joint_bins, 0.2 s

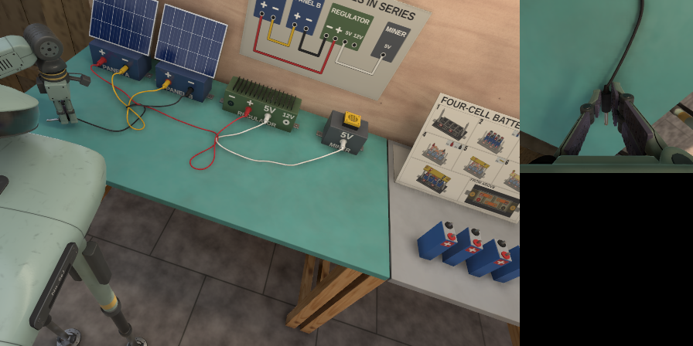R joints -85 111 62 119 57 102 20, 560 107 1005, 0 0 -100, -90 -44 0, 16. Torso joints 595. Base. Camera -163 -396 1761, 64 -12 -76, 7 -98 21

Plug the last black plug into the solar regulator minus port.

146 134 119 115 120 138 147 0 128 128 128 128
